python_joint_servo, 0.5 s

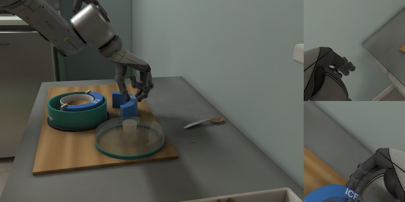R joints 115 48 -114 109 68 -44 86, 697 -54 819, 0 0 -100, 98 22 0, 16, tips 16 33 134, 26 65 135, 7 66 135, -11 43 68. L joints 59 98 -31 129 87 -78 52, 540 389 956, 0 0 -100, -100 0 0, 104, tips 9 10 133, 25 -112 135, 6 -113 135, -11 -113 131. Torso joints 460. Base. Camera 657 -864 1118, 11 93 -36, 99 -11 2
right.servo_j([2.001, 0.840, -1.995, 1.902, 1.180, -0.769, 1.498])
right.gripper.move(0.016)
right.move_thumb(0.016, 0.033, 0.134)
right.move_index(0.026, 0.065, 0.135)
right.move_middle(0.007, 0.066, 0.135)
right.move_ring(-0.011, 0.043, 0.068)
left.servo_j([1.031, 1.715, -0.548, 2.247, 1.520, -1.362, 0.912])
left.gripper.move(0.104)
left.move_thumb(0.009, 0.010, 0.133)
left.move_index(0.025, -0.112, 0.135)
left.move_middle(0.006, -0.113, 0.135)
left.move_ring(-0.011, -0.113, 0.131)
torso.move(0.460)
base.move(0.000, 0.000, 0.000)

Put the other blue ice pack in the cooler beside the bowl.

right.servo_j([2.103, 0.875, -1.964, 1.886, 1.369, -0.782, 1.335])
right.gripper.move(0.001)
right.move_thumb(0.018, 0.051, 0.129)
right.move_index(0.025, 0.057, 0.133)
right.move_middle(0.007, 0.058, 0.132)
right.move_ring(-0.011, 0.045, 0.062)
